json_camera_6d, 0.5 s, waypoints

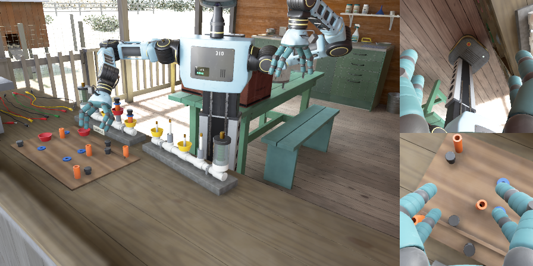R -401 -28 1160, -17 95 -26, -97 -11 21, 69, tips 18 -43 131, 19 42 131, -19 42 131, -19 -42 131. L 305 -208 1020, -3 92 40, -93 13 -35, 112, tips 19 66 131, 19 -66 131, -19 -66 131, -19 66 131. Base. Camera 1465, 3 -92 -40
{"right": {"position": [-0.401, -0.028, 1.160], "rotation": [-0.173, -0.293, -0.940, -0.971, -0.110, 0.213], "gripper": 0.069, "thumb": [0.018, -0.043, 0.131], "index": [0.019, 0.042, 0.131], "middle": [-0.019, 0.042, 0.131], "ring": [-0.019, -0.042, 0.131]}, "left": {"position": [0.305, -0.208, 1.020], "rotation": [0.376, 0.379, -0.845, -0.926, 0.128, -0.355], "gripper": 0.112, "thumb": [0.019, 0.066, 0.131], "index": [0.019, -0.066, 0.131], "middle": [-0.019, -0.066, 0.131], "ring": [-0.019, 0.066, 0.131]}, "base": [0.000, 0.000, 0.000]}

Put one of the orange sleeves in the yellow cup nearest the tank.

{"right": {"position": [-0.442, 0.015, 1.169], "rotation": [-0.382, -0.347, -0.857, -0.852, -0.227, 0.471], "gripper": 0.068, "thumb": [0.018, -0.043, 0.131], "index": [0.019, 0.042, 0.131], "middle": [-0.019, 0.042, 0.131], "ring": [-0.019, -0.043, 0.131]}, "left": {"position": [0.305, -0.208, 1.020], "rotation": [0.376, 0.380, -0.845, -0.926, 0.128, -0.355], "gripper": 0.112, "thumb": [0.019, 0.066, 0.131], "index": [0.019, -0.066, 0.131], "middle": [-0.019, -0.066, 0.131], "ring": [-0.019, 0.066, 0.131]}, "base": [0.000, 0.000, 0.000]}
